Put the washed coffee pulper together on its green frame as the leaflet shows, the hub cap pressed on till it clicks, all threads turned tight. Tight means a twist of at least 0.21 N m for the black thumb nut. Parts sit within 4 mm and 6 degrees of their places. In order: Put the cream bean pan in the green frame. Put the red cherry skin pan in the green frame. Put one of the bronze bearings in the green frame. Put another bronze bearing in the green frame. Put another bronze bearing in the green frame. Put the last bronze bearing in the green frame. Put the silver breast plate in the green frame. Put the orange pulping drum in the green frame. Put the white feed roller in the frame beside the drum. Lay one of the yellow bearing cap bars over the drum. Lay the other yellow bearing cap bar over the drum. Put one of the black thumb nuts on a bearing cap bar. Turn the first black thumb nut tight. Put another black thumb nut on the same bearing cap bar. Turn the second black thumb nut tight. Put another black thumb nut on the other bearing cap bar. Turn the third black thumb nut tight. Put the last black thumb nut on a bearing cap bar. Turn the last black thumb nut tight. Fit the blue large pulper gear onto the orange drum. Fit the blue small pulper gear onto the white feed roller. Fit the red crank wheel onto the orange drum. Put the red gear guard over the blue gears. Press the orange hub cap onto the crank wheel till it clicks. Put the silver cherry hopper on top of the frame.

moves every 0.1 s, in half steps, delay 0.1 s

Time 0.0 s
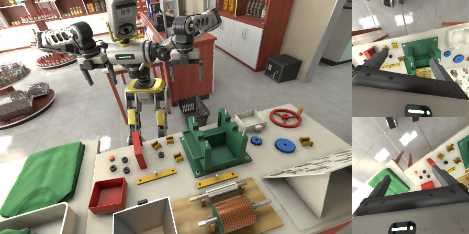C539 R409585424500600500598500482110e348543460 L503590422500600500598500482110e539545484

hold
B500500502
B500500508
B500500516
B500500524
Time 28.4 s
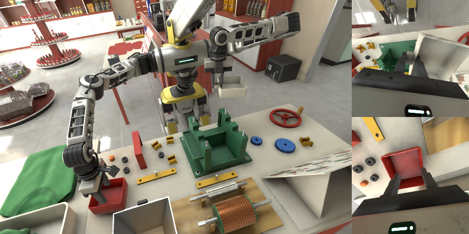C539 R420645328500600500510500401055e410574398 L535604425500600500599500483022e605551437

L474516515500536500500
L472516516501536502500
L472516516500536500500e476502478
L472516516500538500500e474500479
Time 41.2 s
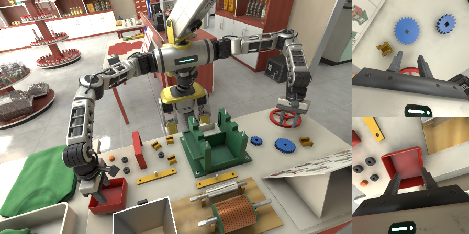C539 R420645328500600500510500401055e410574398 L615648395496598481422509562040e630576474

L532516494499464506500
L533516493499464506500
L533516493501464504500
L533516493501462504500
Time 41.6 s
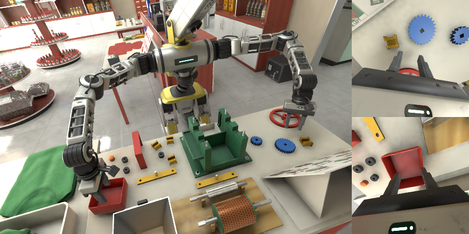C539 R420645328500600500510500401055e410574398 L621651394497598480409505542040e630577474

L532514494499464506500
L532514494499466506500
L526512492501472504500
L512506497501484502500
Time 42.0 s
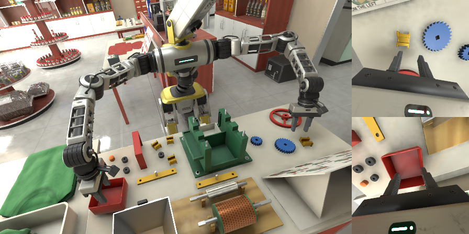C539 R420645328500600500510500401055e410574398 L628654392498598479401501516040e630578472

L503502501
hold
L500500500
L502502499500498500500
L508504497498492501500
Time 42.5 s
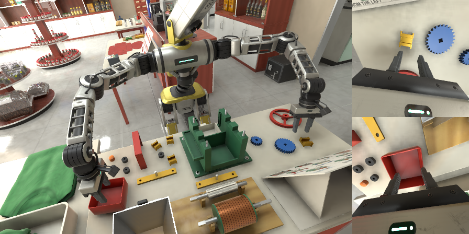C539 R420645328500600500510500401055e410574398 L629655392499598480401501511040e630578472

L511504498499490503500
L506502498501494502500
hold
hold
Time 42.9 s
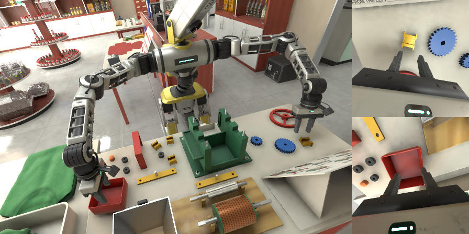C539 R420645328500600500510500401055e410574398 L630655391499598479400500506040e630578471

hold
B507500500
B519500500
B527500500
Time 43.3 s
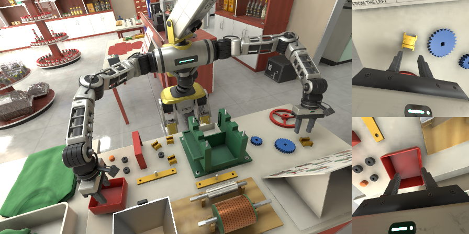C539 R420645325500600499510499401055e411574394 L631655388499598479400500506040e630578468

B524500500
hold
hold
hold
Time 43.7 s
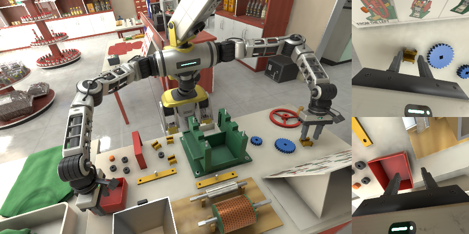C539 R422645318500600500510500401055e412574388 L632655382499598480400500506040e632578461

hold
hold
hold
R500502500500500500476
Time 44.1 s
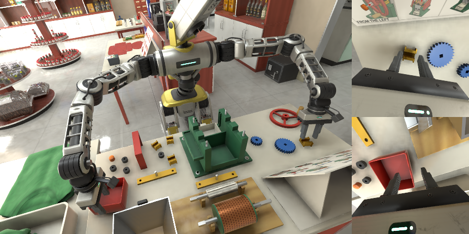C539 R422645319500600500510500401055e412574388 L632655382499598479400500506040e632578462

R500514500
R501526502
R501530502
R501530502
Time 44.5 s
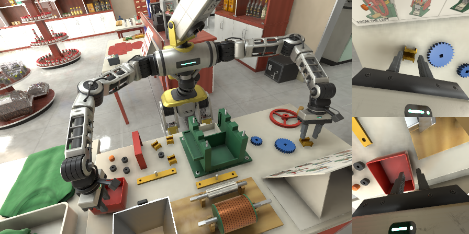C539 R422650319500600500510500401031e413576388 L632655382499598479400500506040e632578462

R501526502
R501522502
R500512500
hold
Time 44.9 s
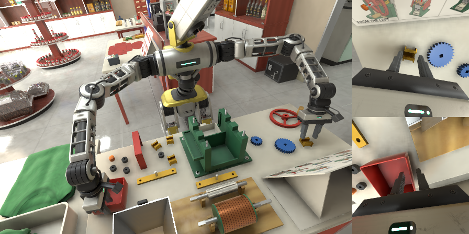C539 R422654319500600500510500401031e413578388 L632655382499598479400500506040e632578462

hold
hold
R498500501500500500469 L500500500500500500516
hold
R500500500
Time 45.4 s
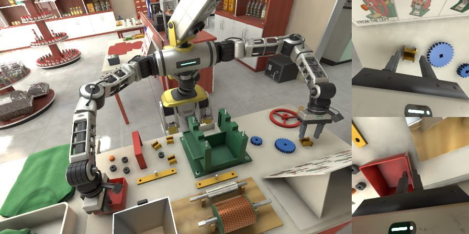C539 R422654319500600500511500401003e413578388 L632655382499598479400500506056e632578462

hold
R500490500 L500506500
R503472501 L500518500
R512460504 L501528502500502500500
R528458510 L503530501
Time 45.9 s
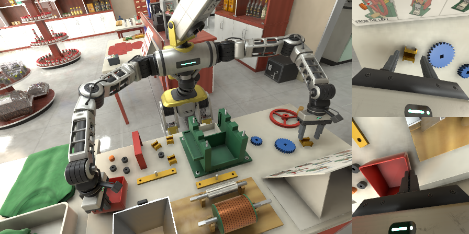C539 R422651319500600500510500401003e412576388 L632658382499598480400500506056e631579461

R547458517501498502500 L500526500
R567456523 L500522500
R581454529502498499500 L500516500
R585452531502496499500e509462503
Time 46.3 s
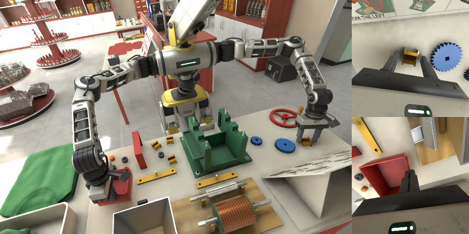C539 R432643323499600500511500401003e411571390 L632663382499598480400500507056e631580460

R587452531e516464499
R587452531500496500500e519466497
R586452530e524468496
R586452530502496499500e530468495
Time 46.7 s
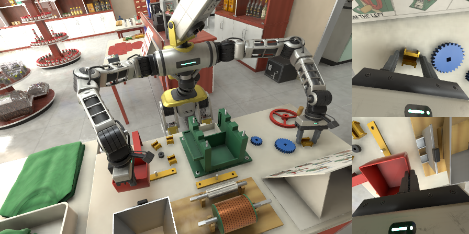C539 R453631330500600500514500401003e415561390 L632664382499598480400500507056e631580459

R585452531
R585452531500498500500
R586452530500496500500
R587452531
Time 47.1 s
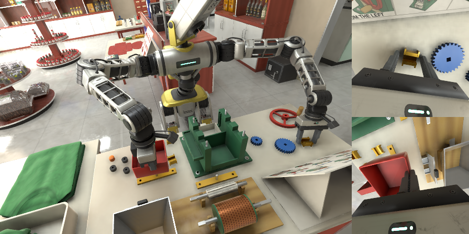C539 R472620337500600500516500401003e424555388 L632664382499598479400500507056e631580459

R585452531500496500500
R585454531
R586452530502498499500e561470498
R586452530502496499500
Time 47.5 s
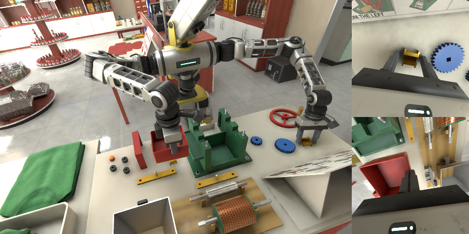C539 R491610344500600500519500402003e435549387 L632664382499598480400500507056e631580459

R586452530500496500500
R586454530
R585454531500498500500
R586454532500496500500
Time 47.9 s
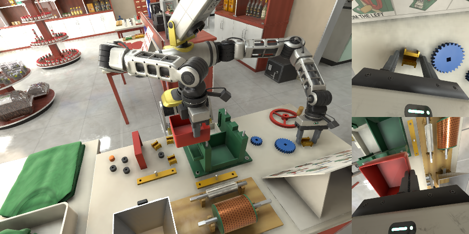C539 R508600350500600500521500402003e447545388 L632664382499598480400500507056e631580459

R585462531500496500500
R583476529500496500500
R573502524e565502515
R558530519
